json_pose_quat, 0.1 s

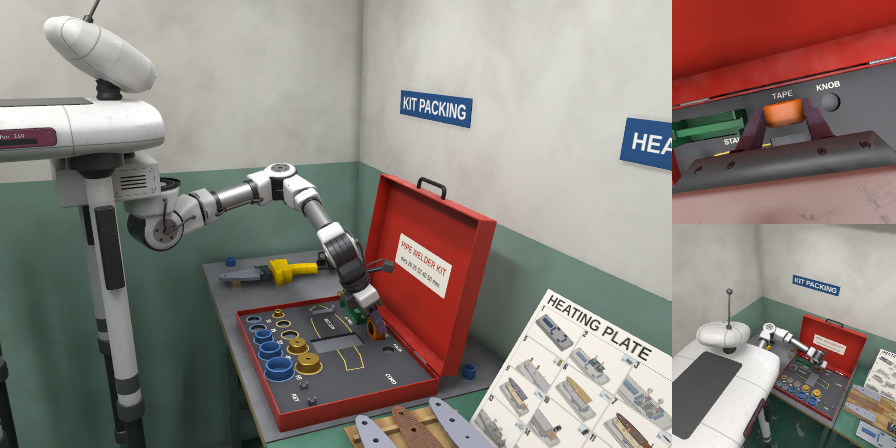R 670 -329 61, 42 -7 -90, -17 -99 0, 49. Base. Camera -6 -1250 676, 49 82 -30, 86 -51 1
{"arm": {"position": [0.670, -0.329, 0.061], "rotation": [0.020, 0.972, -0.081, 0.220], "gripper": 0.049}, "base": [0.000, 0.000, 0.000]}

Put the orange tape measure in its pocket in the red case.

{"arm": {"position": [0.670, -0.329, 0.052], "gripper": 0.040}}
